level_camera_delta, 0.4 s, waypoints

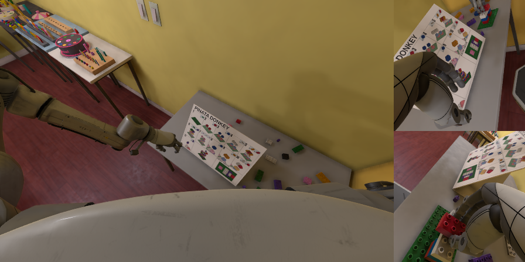R 374 768 38, -2 100 0, -75 -1 67, 25, tips 15 31 133, 26 72 135, 6 72 135, -11 47 60. L -132 653 266, 0 100 0, -100 0 -7, 42, tips 14 -22 134, 26 -80 135, 7 -80 135, -11 -43 71. Base. Camera 851, 0 87 50, 100 0 0

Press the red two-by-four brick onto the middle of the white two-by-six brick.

R501497500500500500488t500499500i499501500m500501500r500499500 L501500501500500500501t500500500i500500500m500500500r500500500 B500500500
